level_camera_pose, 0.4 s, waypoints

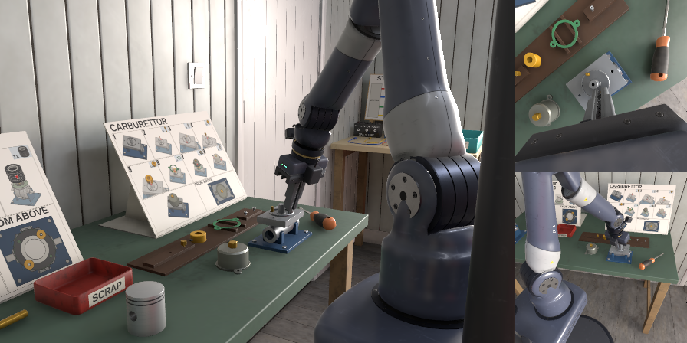R 76 290 1014, -22 94 26, 76 0 65, 4. Base. Camera 382, 0 21 98, 100 0 0
R519572504478594526576500565004 B500500500

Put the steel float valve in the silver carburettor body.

R519573504478594525576500565019
